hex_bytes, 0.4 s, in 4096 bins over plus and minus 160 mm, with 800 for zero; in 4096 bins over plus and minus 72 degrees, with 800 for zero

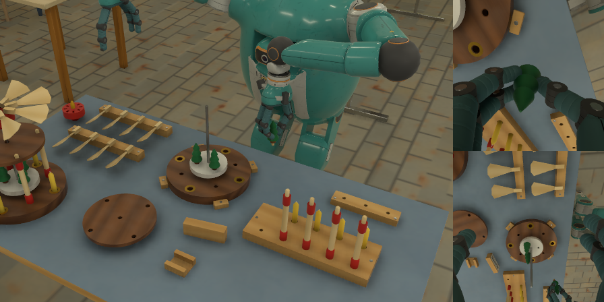R -287 569 1301, 4 100 -1, 49 0 87, 115, tips 0 -67 146, 12 65 146, -12 65 147. L 132 800 1183, -3 100 -9, 86 7 51, 13, tips 0 15 145, 12 -15 146, -12 -15 146. Base. Camera 1709, 0 59 81, 100 0 0

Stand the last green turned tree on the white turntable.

800800800800800800156800800800800800800800800800AD84777C383C829B18FFF8008008008008008008007F3800800800800
